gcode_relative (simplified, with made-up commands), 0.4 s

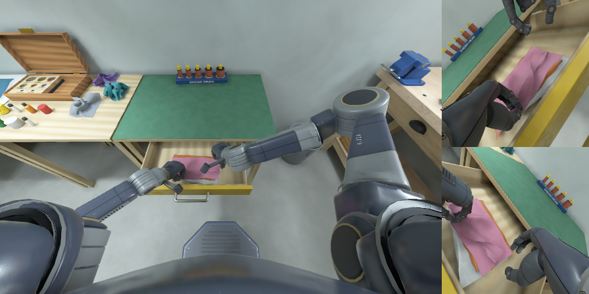R 416 7 818, 0 0 -100, 91 42 0, 36, tips 15 21 124, 23 72 125, 6 73 125, -10 40 66, -22 39 59. L 374 190 740, 0 -1 -100, -93 37 0, 0, tips 15 -43 122, 23 -53 125, 6 -53 124, -10 -43 56, -22 -41 51. Base. Head 0 56. Camera 104 1 1400, 56 0 -83, 0 -100 0

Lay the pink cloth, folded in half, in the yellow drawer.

T1 G91 G1 X0.0 Y0.0 Z0.0 A0.0 B0.0 C0.0 S36.3
T2 G91 G1 X1.2 Y0.4 Z9.3
T2 M100 (thumb) -0.3 -1.1 -0.6
T2 M100 (middle) 0.2 1.1 -0.6
